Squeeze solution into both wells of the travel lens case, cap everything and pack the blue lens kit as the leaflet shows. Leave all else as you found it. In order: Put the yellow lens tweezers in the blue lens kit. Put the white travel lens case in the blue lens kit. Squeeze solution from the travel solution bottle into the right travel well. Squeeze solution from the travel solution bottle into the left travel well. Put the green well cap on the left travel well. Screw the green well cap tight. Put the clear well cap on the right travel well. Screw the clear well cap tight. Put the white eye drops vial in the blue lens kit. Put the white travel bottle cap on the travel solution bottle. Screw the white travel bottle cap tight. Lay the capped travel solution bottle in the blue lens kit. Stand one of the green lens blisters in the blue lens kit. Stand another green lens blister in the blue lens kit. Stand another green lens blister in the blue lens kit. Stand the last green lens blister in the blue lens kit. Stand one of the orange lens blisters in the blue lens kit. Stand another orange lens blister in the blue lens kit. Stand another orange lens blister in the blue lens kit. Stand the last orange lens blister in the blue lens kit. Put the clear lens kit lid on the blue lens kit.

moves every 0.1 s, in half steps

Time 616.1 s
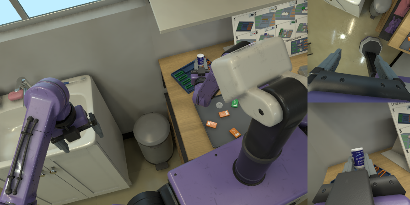C555 R525724461507503600600500493030e545645384 L426658331500600500592500539094e405643260

hold
hold
hold
hold
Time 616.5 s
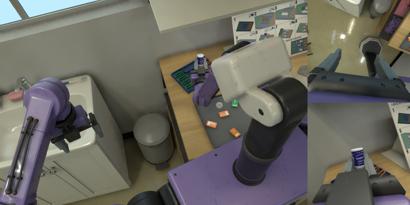C555 R525724461507503600600500493030e545645384 L426658331500600500592500539094e405643260

hold
hold
hold
hold
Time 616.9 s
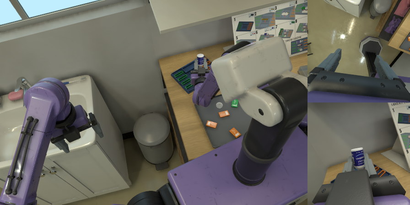C555 R525724461507503600600500493030e545645384 L426658331500600500592500539094e405643260

hold
hold
hold
hold
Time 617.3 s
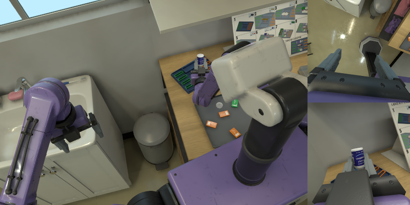C555 R525724461507503600600500493030e545645384 L426658331500600500592500539094e405643260

hold
hold
hold
hold
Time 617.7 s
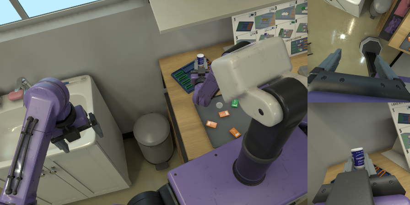C555 R525724461507503600600500493030e545645384 L426658331500600500592500539094e405643260

hold
hold
hold
hold
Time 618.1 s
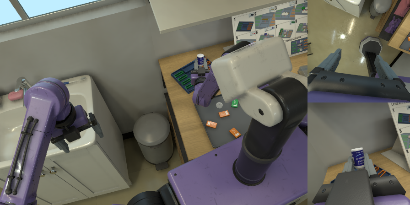C555 R525724461507503600600500493030e545645384 L426658331500600500592500539094e405643260

hold
hold
hold
hold
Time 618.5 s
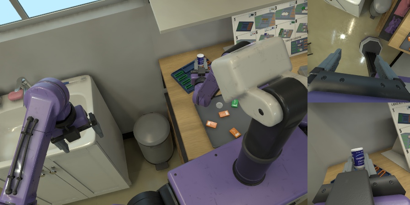C555 R525724461507503600600500493030e545645384 L426658331500600500592500539094e405643260

hold
hold
hold
hold
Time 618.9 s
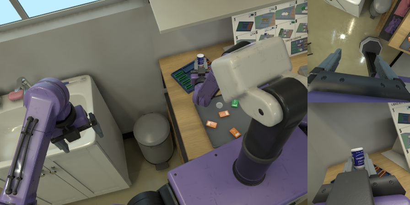C555 R525724461507503600600500493030e545645384 L426658331500600500592500539094e405643260

hold
hold
hold
hold
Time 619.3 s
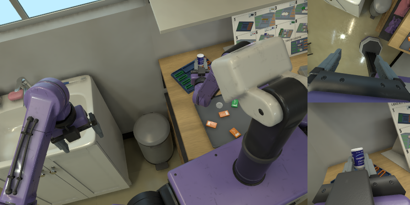C555 R525724461507503600600500493030e545645384 L426658331500600500592500539094e405643260

hold
hold
hold
hold
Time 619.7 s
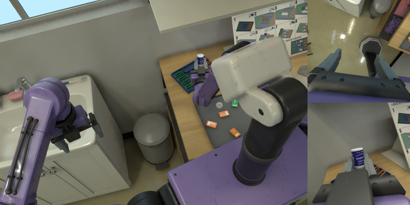C555 R525724461507503600600500493030e545645384 L426658331500600500592500539094e405643260

hold
hold
hold
hold
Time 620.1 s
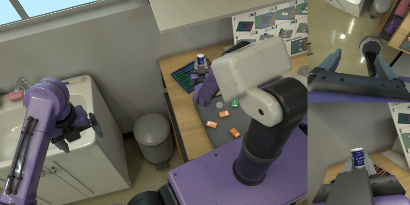C555 R525724461507503600600500493030e545645384 L426658331500600500592500539094e405643260

hold
hold
hold
hold
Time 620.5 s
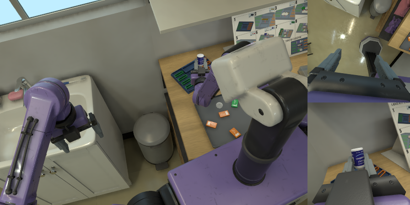C555 R525724461507503600600500493030e545645384 L426658331500600500592500539094e405643260

hold
hold
hold
hold
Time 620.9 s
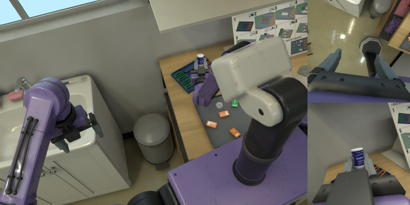C555 R525724461507503600600500493030e545645384 L426658331500600500592500539094e405643260

hold
hold
hold
hold
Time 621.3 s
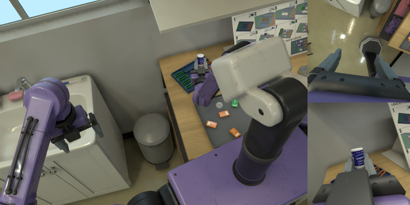C555 R525724461507503600600500493030e545645384 L426658331500600500592500539094e405643260

hold
hold
hold
hold
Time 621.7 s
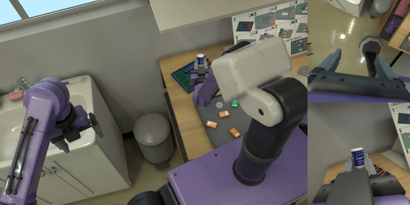C555 R525724461507503600600500493030e545645384 L426658331500600500592500539094e405643260

hold
hold
hold
hold
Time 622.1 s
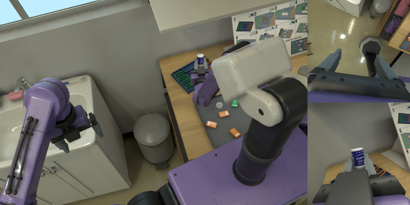C555 R525724461507503600600500493030e545645384 L426658331500600500592500539094e405643260

hold
hold
hold
hold
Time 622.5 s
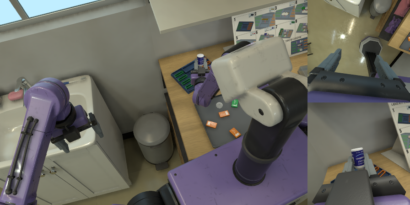C555 R525724461507503600600500493030e545645384 L426658331500600500592500539094e405643260

hold
hold
hold
hold
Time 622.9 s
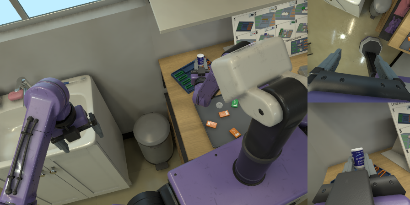C555 R525724461507503600600500493030e545645384 L426658331500600500592500539094e405643260

hold
hold
hold
hold
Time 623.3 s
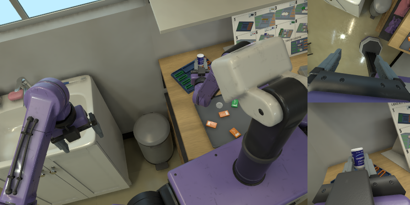C555 R525724461507503600600500493030e545645384 L426658331500600500592500539094e405643260

hold
hold
hold
hold
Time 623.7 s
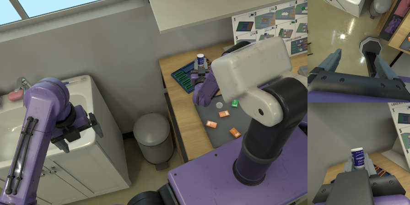C555 R525724461507503600600500493030e545645384 L426658331500600500592500539094e405643260

hold
hold
hold
hold
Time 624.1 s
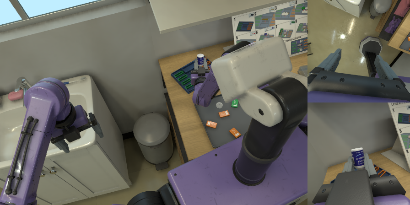C555 R525724461507503600600500493030e545645384 L426658331500600500592500539094e405643260

hold
hold
hold
hold
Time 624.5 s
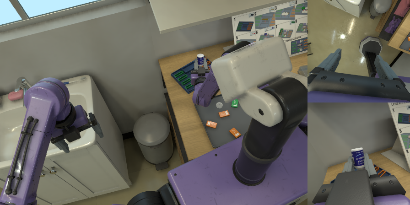C555 R525724461507503600600500493030e545645384 L426658331500600500592500539094e405643260

hold
hold
hold
hold
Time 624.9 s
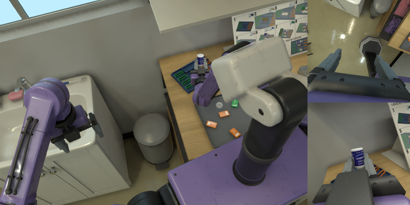C555 R525724461507503600600500493030e545645384 L426658331500600500592500539094e405643260

hold
hold
hold
hold
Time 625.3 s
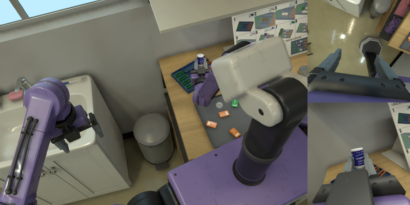C555 R525724461507503600600500493030e545645384 L426658331500600500592500539094e405643260

hold
hold
hold
hold
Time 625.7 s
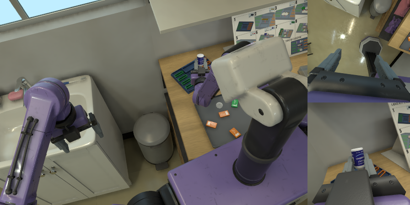C555 R525724461507503600600500493030e545645384 L426658331500600500592500539094e405643260

hold
hold
hold
hold
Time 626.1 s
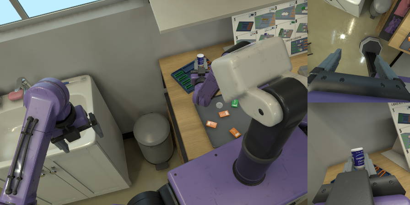C555 R525724461507503600600500493030e545645384 L426658331500600500592500539094e405643260

hold
hold
hold
hold
